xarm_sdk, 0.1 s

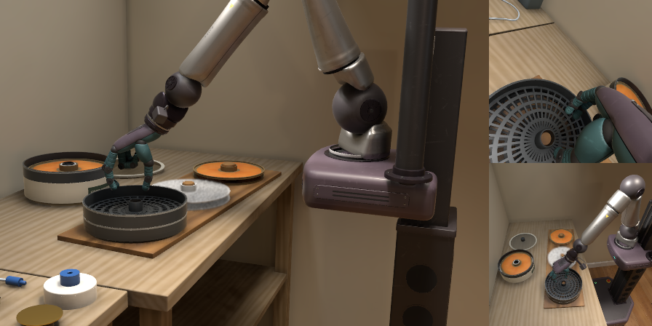R 519 172 962, 0 -1 -100, 98 22 0, 52, tips 15 13 125, 24 81 126, 6 81 126, -10 40 66, -22 39 60. Base. Camera -122 1390 1344, 29 -93 -24, -95 -31 2
arm.set_servo_cartesian([519.0, 172.3, 962.4, 179.9, 0.4, 102.5])
arm.set_gripper_position(464)
arm.move_thumb(15.2, 13.2, 124.6)
arm.move_index(23.8, 80.7, 125.6)
arm.move_middle(6.1, 80.5, 125.7)
arm.move_ring(-9.9, 40.0, 66.1)
arm.move_little(-21.7, 39.2, 59.7)
base.move(0.0, 0.0, 0.0)

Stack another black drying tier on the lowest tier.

arm.set_servo_cartesian([502.3, 182.8, 953.4, 180.0, 0.5, 103.4])
arm.set_gripper_position(468)
arm.move_thumb(14.8, 13.1, 124.6)
arm.move_index(23.8, 81.1, 125.6)
arm.move_middle(6.1, 80.4, 125.7)
arm.move_ring(-9.9, 40.0, 65.9)
arm.move_little(-21.5, 39.2, 59.2)
base.move(-0.2, 0.0, 0.0)
